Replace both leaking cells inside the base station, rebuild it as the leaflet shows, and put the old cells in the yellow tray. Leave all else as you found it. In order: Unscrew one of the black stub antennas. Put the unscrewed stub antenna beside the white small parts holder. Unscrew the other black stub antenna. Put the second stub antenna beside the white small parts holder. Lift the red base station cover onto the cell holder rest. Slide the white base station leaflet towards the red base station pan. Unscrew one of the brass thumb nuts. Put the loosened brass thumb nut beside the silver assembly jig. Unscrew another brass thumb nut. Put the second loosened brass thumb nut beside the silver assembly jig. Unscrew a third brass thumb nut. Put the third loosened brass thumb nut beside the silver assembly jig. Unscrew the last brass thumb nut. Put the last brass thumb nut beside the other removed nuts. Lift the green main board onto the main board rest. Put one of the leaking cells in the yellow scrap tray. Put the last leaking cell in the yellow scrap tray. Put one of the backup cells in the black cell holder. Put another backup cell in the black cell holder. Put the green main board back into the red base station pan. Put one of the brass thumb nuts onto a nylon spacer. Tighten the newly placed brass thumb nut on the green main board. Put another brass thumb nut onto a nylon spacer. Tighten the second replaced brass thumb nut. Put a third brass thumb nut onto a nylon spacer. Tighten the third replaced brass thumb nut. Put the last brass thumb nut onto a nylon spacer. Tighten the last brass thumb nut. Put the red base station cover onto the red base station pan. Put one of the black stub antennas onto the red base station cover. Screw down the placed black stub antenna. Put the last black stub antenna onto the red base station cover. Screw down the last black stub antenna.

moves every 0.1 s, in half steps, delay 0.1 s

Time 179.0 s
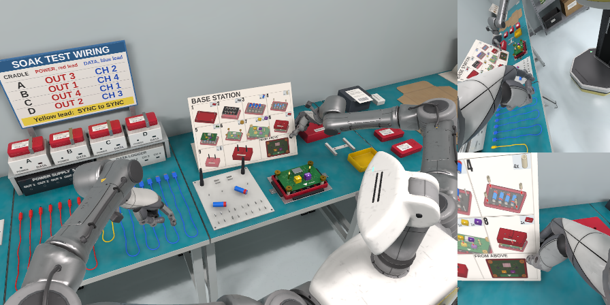C540 R561723551443581485501518598001t517539634i525555635m506556634r489547560e655654475 L443686401488599492420486441000t527415602i531381631m506456570r489459563e433621307

Rt500499500i500501500m500501500
hold
Ri500501500m500502500
Rt500500499i500501500
R500498497t500498500i500503500m500503500
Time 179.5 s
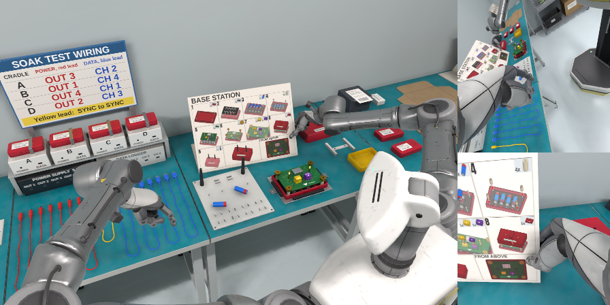C540 R561723551443581486501518598005t516536634i526558635m506558634r489547560e655654475 L443686401488599492420486441000t527415602i531381631m506456570r489459563e432621306

Rt499493500i500509500m500509501r500499503
Rt498490500i500516499m500513501r500499506
Rt498491500i500514500m500513501r500499506
Rt499495500r500499506
Rt500499500r500498505
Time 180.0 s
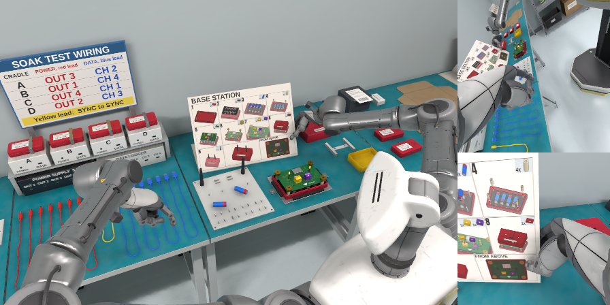C540 R561723551443581486501518598031t515526634i525574635m506573635r489545567e655654475 L443686401488599492420486441000t527415602i531381631m506456570r489459563e432621306

Rt500501500m501501500
Rr500499502
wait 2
R504498499
R521494504
R539490508
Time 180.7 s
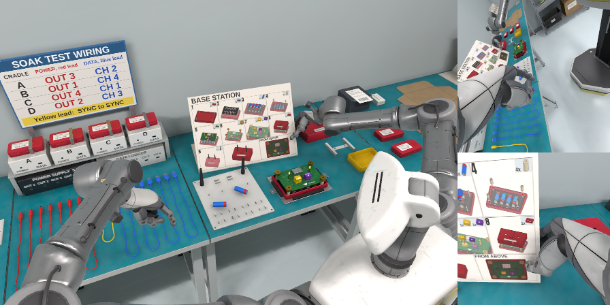C540 R562723551443581486501518598031t515527634i525575635m507574635r490543571e655654475 L443686401488599492420486441000t527415602i531381631m506456570r489459563e432621307

R550486509502500496500
R552484502503498490500
R553480477507498467500
R548476448513502442500
R540474421515516425500
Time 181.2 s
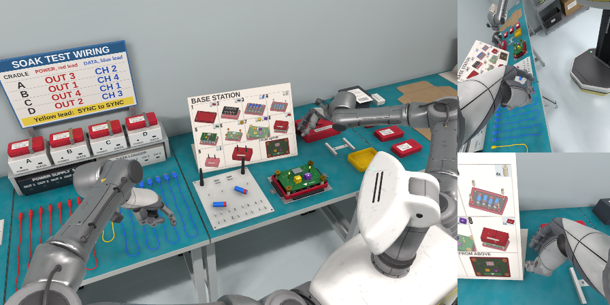C540 R575720550457590489503514599031t515527634i525575635m507574635r490543571e661648471 L443686401488599492420486441000t527415602i531381631m506456570r489459563e433621307

R531478406512534425500e460466513
R509486410504560446500e431478528
R490496419499584473500e410492537
R480502425496598488500e398502538
R476506427498600494500e397508534
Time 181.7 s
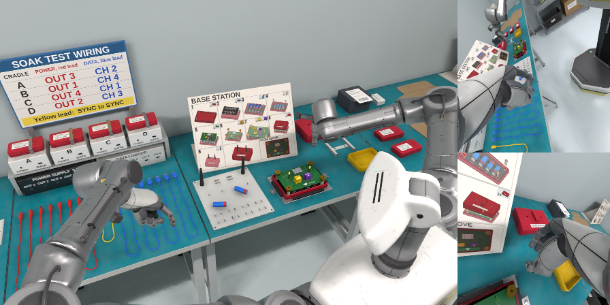C540 R581717529498600501553501585031t515527634i525575635m507574635r490543571e647643476 L443686401488599492420486441000t527415602i531381631m506456570r489459563e432621307

R477514432499594496500e405514528
R479528440498582497500e415510521
R487542464498552497500e434506513
R495552484e459514509
R501546494e479518506
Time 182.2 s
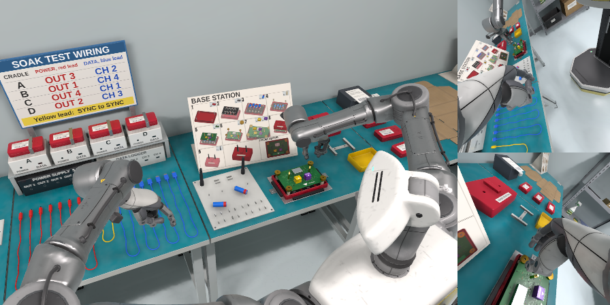C540 R576725515500600501594500534031t515527634i525575635m507574635r490543571e631645481 L443687401488599492420486441000t527415602i531381631m506456570r489459563e432621307

R503532498
R502514499
hold
L502498499
R502500499
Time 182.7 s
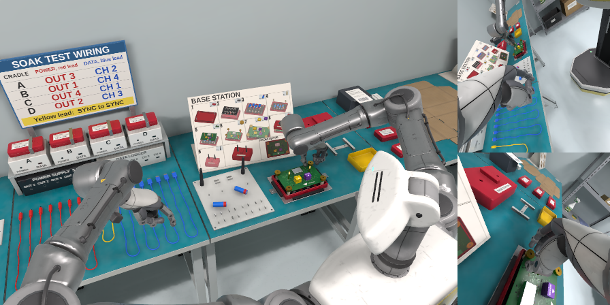C540 R576731515500600500594500534031t515527634i525575635m507574635r490543571e630647481 L443686401488599492420486441000t527415602i531381631m506456570r489459563e432621306

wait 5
R503498500
hold
hold
hold
R501500502t500503500i500497500m500497500
R501502504t501504500i500496500m500496500
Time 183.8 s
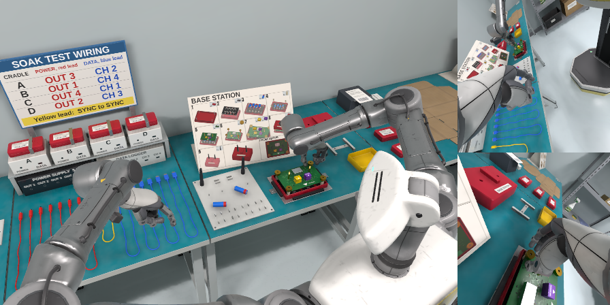C540 R576731516500600500594500534031t515527634i525575635m507574635r490543571e630647481 L443686401488599492420486441000t527415602i531381631m506456570r489459563e432621307

Ri500495500m500496500
Rt501503500i500495500m500496500
Rt500503500i500495500m500496500
Ri500495500m500496500
R502498499500498500500t500498500i500495500m500496500
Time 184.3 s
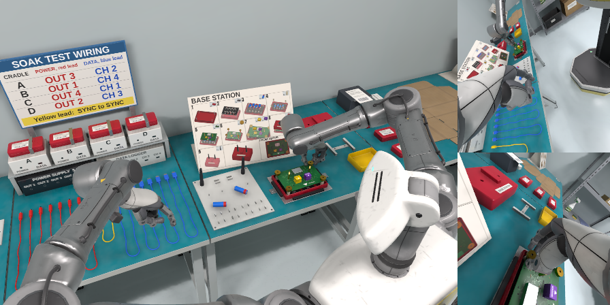C540 R576731516500600500594500534019t515532634i525567635m507567635r490543571e629648481 L443686401488599492420486441000t527415602i531381631m506456570r489459563e432621307

R502498499500496500500i500495500m500496500
R502498499500484500500t500505499i500498499m499498499
R500498497500472500500t502517496i499493497m499494497r500500498
R500498497500466500500t503527491i498488495m499489494r500500497
R502498499501466502500t503528489i497486494m499488494r500500497
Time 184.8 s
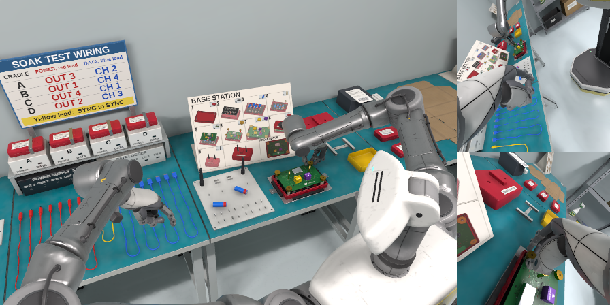C540 R576731516500600500588500547015t516533634i526564635m506564635r490543570e632647481 L443686401488599492420486441000t527415602i531381631m506456570r489459563e432621307

R503498498501466502500t502527490i497485494m500487494r500500497
R503498498500464500500t502526490r500500497
R502498499498464501500t502526490r500500497
R502498499498468501500t502526490r500500497
R502498499501480502500t502526490r500501497
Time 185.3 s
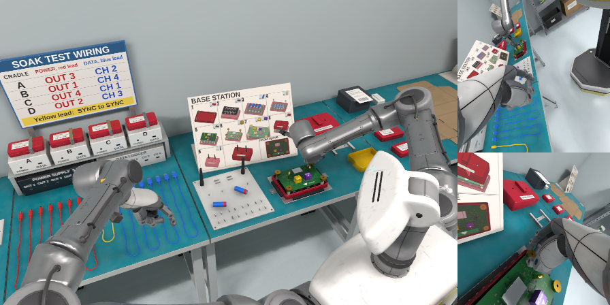C540 R576731516500600500569500572012t516535633i527563635m507564634r490543565e639647479 L443686401488599492420486441000t527415602i531381631m506456570r489459563e432621307

R502498499t502526490r500501497
Rt502526490
R502498499500500500500t502526490r500501498
R502498499500498500500t501524491i497488496m499490496
R502498499500488500500t501521493i497489497m499491497r499502499
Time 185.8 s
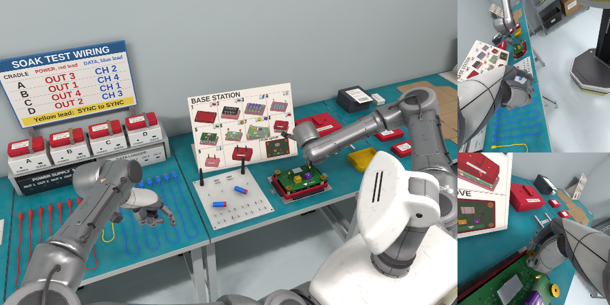C540 R576731516500600500565500576012t516535633i527563635m507564634r490545561e640647479 L443686401488599492420486441000t527415602i531381631m506456570r489459563e432621307

R502498499500476500500t500518494i497490496m499492497e512494496
R503498500500454500500t500516495i497490496
R503498500498434501500t500515496i498491497m500493497
R503498500498414501500t500515496m500494497
R503498498500400503500t500515496i498492498e580494466
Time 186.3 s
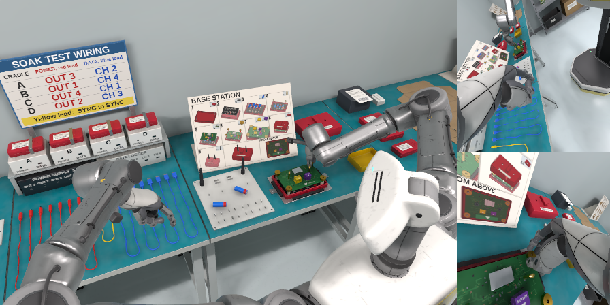C540 R576731516501600499531500595013t516534634i526563635m506563635r489547560e647646477 L443686401488599492420486441000t527415602i531381631m506456570r489459563e432621307

R503498498501392502500t500515496m500495498
R503500498501388502500t500514496i498493497
R503500498500388503500t499513496m500495498e553482467
R504500499497392502500t499513496
R503500500500416503500t499512496
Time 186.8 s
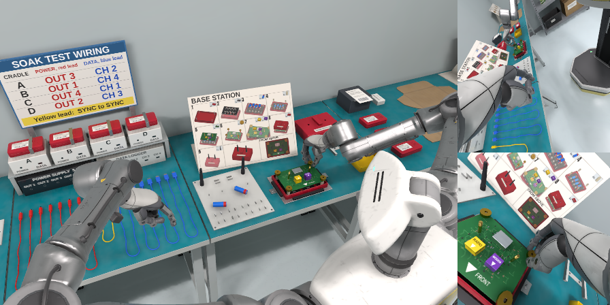C540 R576731516502600499432502573013t516535634i526564635m506564635r489547560e666641467 L443686401488599492420486441000t527415602i531381631m506456570r489459563e432621307

R502498499500440503500t499512496
R502498499500454503500t499512496
R503498500498458501500t499512497
R504498502500460500500t498512496e460466511
R502498503502456499500t498512496e481506512
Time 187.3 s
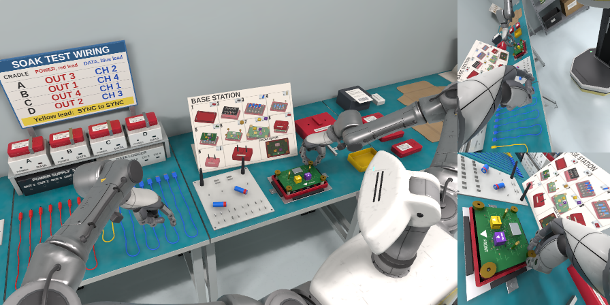C540 R576731516500600500407500536013t516534634i526564635m506563635r489547560e661632467 L443686401488599492420486441000t527415602i531381631m506456570r489459563e432621307

R500500500502452499500t498512496m501496498
R502498499499448498500t498512496
R502498499497446500500t498512496
R502498499497432500500t498512496
R500498497499410498500t498512497e451554535
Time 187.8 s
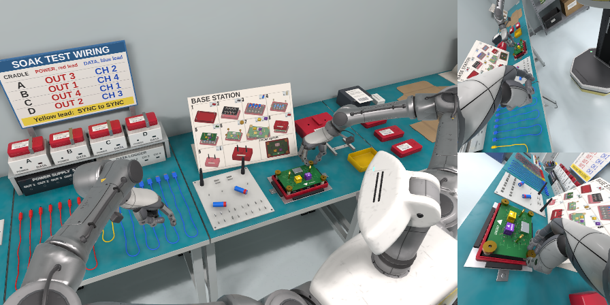C540 R576731516500600500400500495013t516535633i526564635m507564635r489547560e661640469 L443686401488599492420486441000t527415602i531381631m506456570r489459563e432621307

R500498497500408500500t498511497i498491497
R499498498497422500500t498511497
R500498497497450500500t498512496e450524524
R500498497499478498500t498512496
Rt498512497
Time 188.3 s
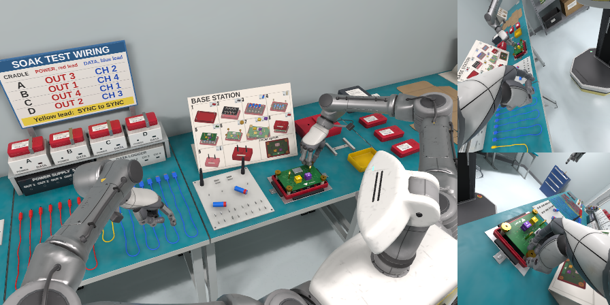C540 R576731516499600500422499437013t516534634i526564635m507564634r489547560e650650476 L443686401488599492420486441000t527415602i531381631m506456570r489459563e432621307

Rt497512497
Rt498512497i498492498m500496499
Rt499506498i499496499m500498499
Rt500500499i500501500m500500499
R502500499500506500500m500501500
R502498499500514500500t500499500i500501500m500501500
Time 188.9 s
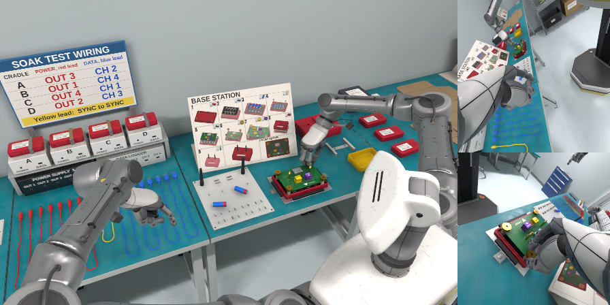C540 R576731516500600500423500437016t516532634i526565635m507564634r489547560e649649477 L443686401488599492420486441000t527415602i531381631m506456570r489459563e432621307

R502498499500542500500i500501500m500501500
R502498499500580500500t500499500i500501500m500502500e550466474
R503498498500594500500t500497500i500503500m500503500
R503498498503586500500i500504500
R502500499503578500500t500499500
